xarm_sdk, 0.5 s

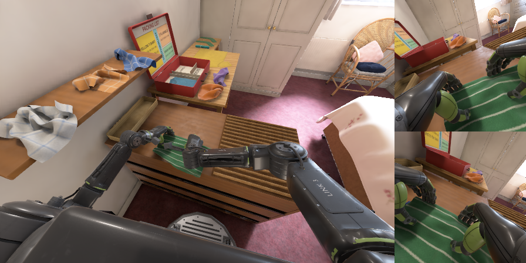R 469 144 727, 22 28 -93, 97 -10 20, 55, tips 14 12 124, 21 82 125, 4 82 125, -13 83 121, -27 85 109. L 485 255 730, 17 -33 -93, -97 11 -21, 56, tips 15 -11 124, 21 -82 125, 4 -83 125, -12 -82 122, -28 -85 109. Base. Head 12 50. Camera 97 18 1314, 63 13 -77, 21 -98 0
right.set_servo_cartesian([468.7, 144.4, 727.0, 167.7, -17.4, 87.9])
right.set_gripper_position(487)
right.move_thumb(14.4, 12.0, 124.0)
right.move_index(21.3, 82.0, 125.4)
right.move_middle(3.5, 82.0, 125.3)
right.move_ring(-12.7, 82.6, 121.5)
right.move_little(-27.2, 84.7, 109.2)
left.set_servo_cartesian([485.2, 255.1, 730.4, -167.1, -17.7, -100.2])
left.set_gripper_position(497)
left.move_thumb(14.9, -11.3, 124.4)
left.move_index(20.8, -82.1, 125.5)
left.move_middle(3.6, -82.6, 125.5)
left.move_ring(-12.5, -82.5, 121.9)
left.move_little(-27.5, -85.1, 109.4)
base.move(0.0, 0.0, 0.0)
head.move(11.9, 50.0)

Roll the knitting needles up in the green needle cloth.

right.set_servo_cartesian([469.0, 144.4, 714.3, 167.0, -17.4, 88.1])
right.set_gripper_position(489)
right.move_thumb(14.6, 12.3, 124.0)
right.move_index(21.2, 82.2, 125.4)
right.move_middle(3.6, 81.5, 125.3)
right.move_ring(-12.7, 82.4, 121.5)
right.move_little(-27.3, 84.0, 109.3)
left.set_servo_cartesian([485.4, 254.7, 717.5, -167.0, -17.7, -100.2])
left.set_gripper_position(495)
left.move_thumb(15.1, -11.8, 124.4)
left.move_index(20.7, -82.1, 125.5)
left.move_middle(3.7, -82.8, 125.5)
left.move_ring(-12.4, -82.0, 121.9)
left.move_little(-27.4, -85.1, 109.4)
base.move(-0.1, 0.0, 0.0)
head.move(11.8, 50.0)
